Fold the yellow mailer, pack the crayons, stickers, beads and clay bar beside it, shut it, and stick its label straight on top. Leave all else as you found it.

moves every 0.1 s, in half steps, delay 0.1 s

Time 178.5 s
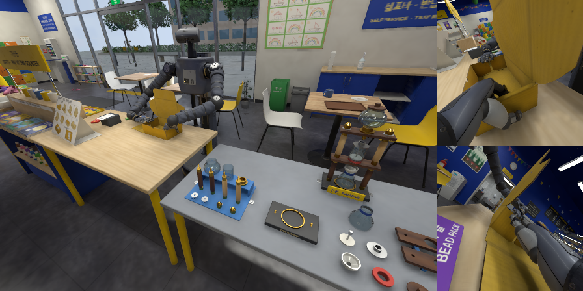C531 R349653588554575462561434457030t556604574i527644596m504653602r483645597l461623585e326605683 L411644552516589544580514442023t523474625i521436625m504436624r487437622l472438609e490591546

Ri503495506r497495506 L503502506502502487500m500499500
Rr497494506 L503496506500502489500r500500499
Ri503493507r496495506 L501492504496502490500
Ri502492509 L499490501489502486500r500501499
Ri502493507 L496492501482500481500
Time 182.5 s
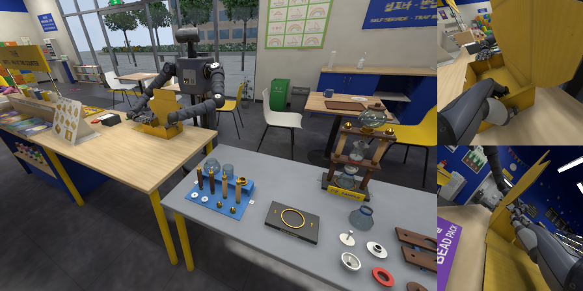C531 R349652588554575462561434457030t556604574i527644596m504653602r482644598l461623585e326605683 L413641553520588543582509443003t522462623i524443625m505445623r488443620l472443609e492588545

Ri504498499r497495505 L496520504504502496500
Ri503497501 L497524503506502495500
Ri502498501 L497526503506500495500t497473486i496516492m500504498
L497526503506500495500
Ri502498502 L497528503506500495500
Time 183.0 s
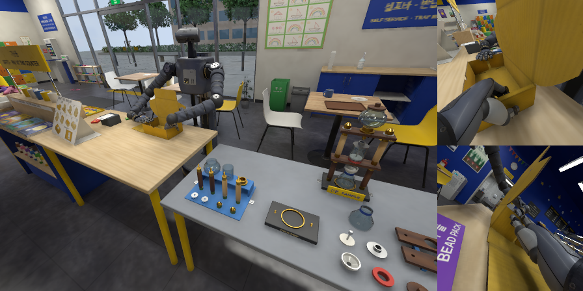C531 R349653589554575462562434457029t556604574i528642595m504653602r481646596l461623585e326605683 L413642553523585546581509442002t523461623i524443625m505445623r488443620l472443609e489589546

Ri502498503r498493508
Ri501498503
hold
Ri501498504
Rr499493508
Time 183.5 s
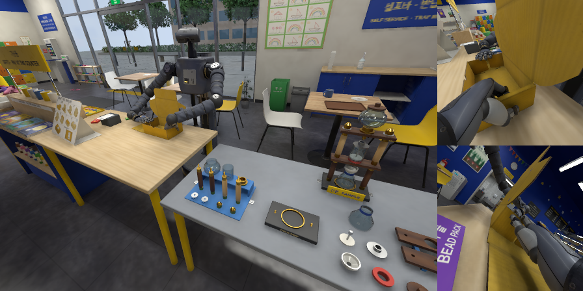C531 R349653589554575462562434457030t556604574i527643595m504653602r481646596l461623585e326605683 L413642553523586546581509442002t523461622i523443625m505445623r488443620l472443609e489589546

R496504498 L497524503504498496500
R493488501 L498520504501498499500
R493476501i502497504r499494506 L500516506500496500500
R490468501i500500501r499497503 L500512506497496500500
R489456502505498506500i499502498r501503497 L503508506497498500500
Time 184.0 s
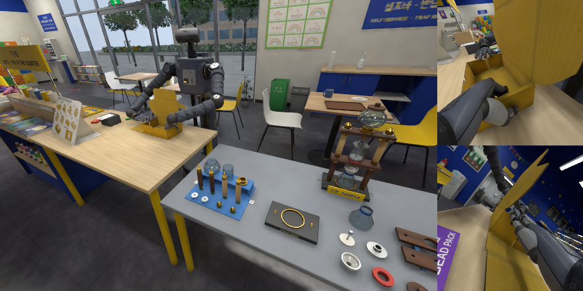C531 R348648589553576463562435456029t556604574i528641599m504653602r481639604l461623585e324602686 L413642553522587545582509443002t523460622i523442625m504444623r488443620l472443609e491589545

R484442504508498512500r502505494e470450512 L503506506497498503500
R479430504511498517500e464438512 L503504506497498503500
R474422505515496522500i499501499e466434507
R472420505518496525500r500501499
R472420505518496525500 L500506503
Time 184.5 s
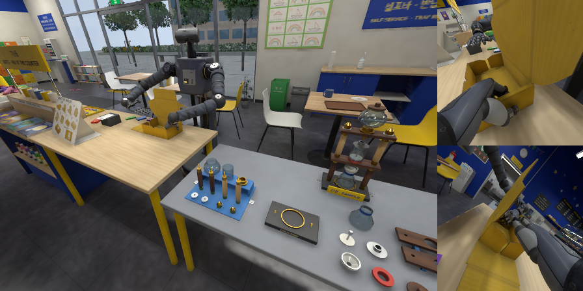C531 R341629591539589475574454451030t556604574i527644597m504653602r483644598l461623585e316586688 L414642553520588543582509444003t521460622i523441625m504443624r488443620l472443609e493589545

R472418505516496526500
R472418505516496526500
R480442505512498519500
R493476501
R500498500501498501500
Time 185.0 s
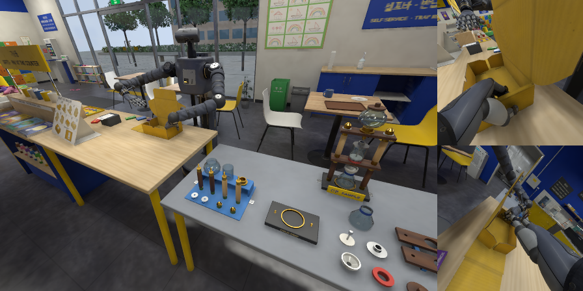C531 R335612592522597486582474449030t556604574i527644597m505653602r482644598l461623585e312576686 L414642553520588543582509444003t522460622i523441625m504443624r488443620l472443609e493589546

Lt499475488m500506497
hold
R500500500t504498502i500498503m500499501
Rt520479513i498489511m500492507r500498503l500500501
Rt520450532i496476521m500477517r502488511l502497504
Rt495423544i495469522m499469517r503481515l505491510
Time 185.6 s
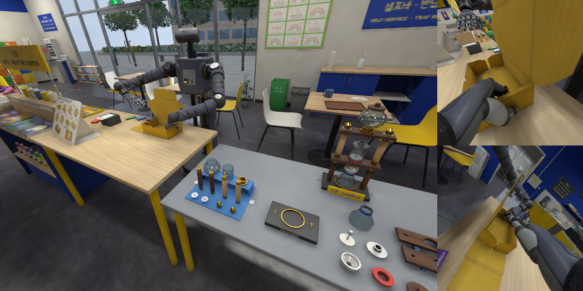C531 R335613592522597487582474449035t569592582i525636605m504648607r483643600l461623585e312577686 L414642553520588543582509444003t522460622i523441625m504443623r488443620l472443609e493589546

Rt451411537i497478514m499466514r504474516l509485514
Rt446438519i498485507m500479507r503481511l508488511
Rt459465502m500487503r502485507l505494505
Rt482484497i500497501r501490504l503495504
Rt492492497
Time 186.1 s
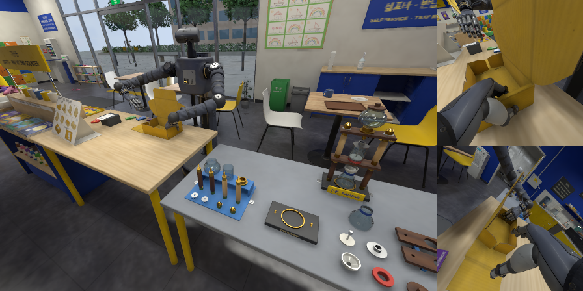C531 R335613592522597487582474449096t520493625i521606624m504608625r487611620l470607600e312577686 L414642553520588543582509444003t522460622i523441625m504443623r488443620l472443609e493589546

hold
Rt499503501i500498501m500499500r500498500
R476514506495498491500t499512501i500486501m500490500r500490500l500493504 L503506500504500507500
R439536519488496478500t500515501i500484501m500487500r500488500l500491505 L509508497509500519500
R433564525484496471500t500511500i500488500m500488500r500488500 L510510496515500524500
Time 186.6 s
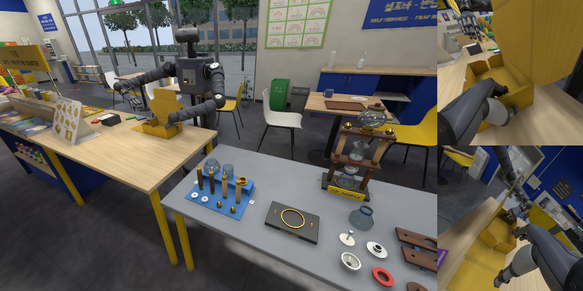C531 R331615593527595484581469451086t515497625i521596626m504600625r488600622l472601604e313579687 L414642553516588545582514444002t522459622i523441625m504443623r488443620l472443609e495591547

R454590518484498471500t500511500i500489500m500488500r500488500l501490504e514544492 L511512495515500527500t499477489i496521492m501508497r500501500
R477594511487500477500t500511500i500489500m500488500r500488500l501489503 L513512496511500520500
R490582504489500483500t500509500i500495500m500489500r500489500l500489502
R497568500493500487500t500503500i500497500m500495500r500495500l500495500 Lt498481491i502523491m500509496
R500556500496500493500t500499500m500501500r500497500l500497500
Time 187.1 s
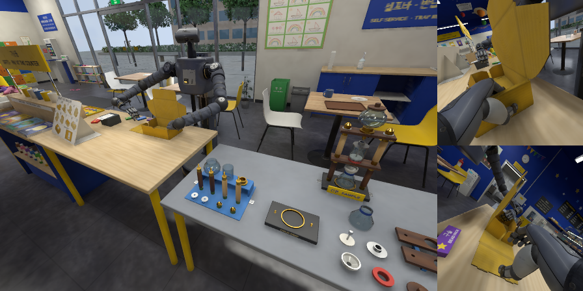C531 R322636597548583472572445458053t515513625i521581625m504581625r488582622l473584610e317592682 L415642553501585553577533446000t522456621i518439626m504442624r488444620l472443609e498595549

R501536499t500507500i500494500m500499500
Rt500502500i500499500m500498500 Lt494478489i493520491m500506497r500501500
Rt500507499i500496499m500496499
R500500500t500498500i500502500m500499500 Lt493478489i493521490m501505497
R500502500501500499500
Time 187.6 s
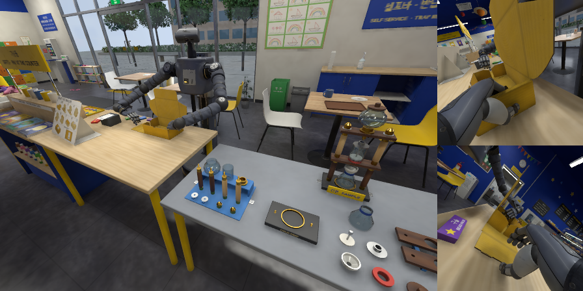C531 R323642597549582471571443459045t515518624i521576625m504579625r488580622l473582610e318594681 L415642553501585552577532445001t525458621i522440626m503444624r488445620l472443609e498594549

L500510500504500502500
L501512499504498504500t495480491l501500500
L503514497507498507500
L506516497508498512500
L507516496510498513500t494480491m500507497
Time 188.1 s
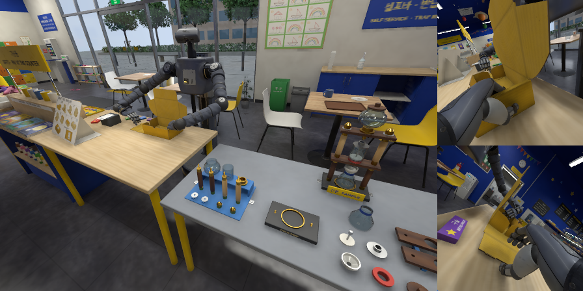C531 R323643597550582471570442458050t515515625i521579626m504579625r488580622l473582610e318594680 L415642553497584555575538446000t524457621i519440626m504444624r488445620l472443609e498596550

L507516496511498514500
L503516497508498512500
L501516499t493481491m501507496
hold
hold
